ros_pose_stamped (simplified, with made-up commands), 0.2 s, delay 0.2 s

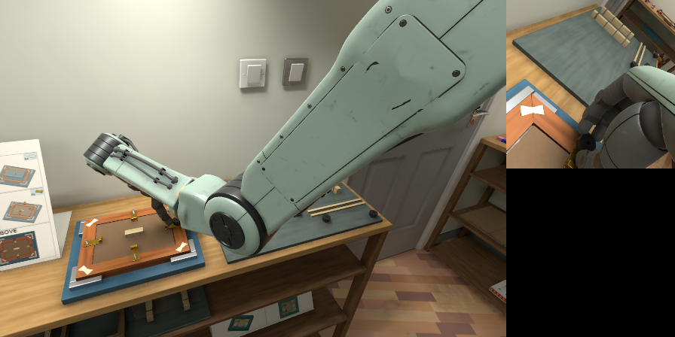R 592 105 70, 0 0 -100, -7 -100 0, 19, tips 16 36 148, 31 73 149, 7 76 150, -13 51 68. Base. Camera 6 258 588, 71 -48 -52, -53 -85 5
pose: {position: {x: 0.5917, y: 0.1052, z: 0.0702}, orientation: {x: -0.999, y: 0.033, z: -0.002, w: 0.000}}
gripper: {position: 0.0193}
thumb: {thumb_x: 0.0163, thumb_y: 0.0362, thumb_z: 0.1477}
index: {index_x: 0.0308, index_y: 0.0729, index_z: 0.1494}
middle: {middle_x: 0.0072, middle_y: 0.0763, middle_z: 0.1502}
ring: {ring_x: -0.0134, ring_y: 0.0513, ring_z: 0.0675}
base: {forward: 0.0000, left: 0.0000, turn_left: 0.000}

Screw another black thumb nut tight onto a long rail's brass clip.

pose: {position: {x: 0.5909, y: 0.1055, z: 0.0755}, orientation: {x: -0.999, y: 0.033, z: -0.002, w: 0.000}}
gripper: {position: 0.0336}
thumb: {thumb_x: 0.0210, thumb_y: 0.0272, thumb_z: 0.1493}
index: {index_x: 0.0307, index_y: 0.0805, index_z: 0.1503}
middle: {middle_x: 0.0084, middle_y: 0.0802, middle_z: 0.1500}
ring: {ring_x: -0.0134, ring_y: 0.0488, ring_z: 0.0783}
